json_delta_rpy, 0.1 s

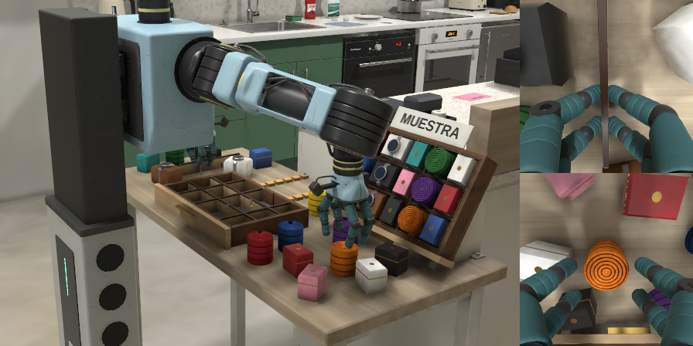R 331 -273 87, 0 0 -100, 0 100 0, 55, tips 19 -36 131, 19 35 131, -19 35 131, -19 -35 131. L 406 461 29, 0 0 -100, -1 -100 0, 0, tips 19 6 130, 19 -9 131, -19 -8 131, -19 7 130. Base. Camera -554 -1282 662, 53 79 -32, 83 -55 1

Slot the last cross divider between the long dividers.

{"right": {"grip": 0.50}, "left": {"position": {"x": 0.1, "y": -0.7, "z": 9.0}, "ring": {"ring_x": 0.0, "ring_y": 0.7, "ring_z": 1.1}}}
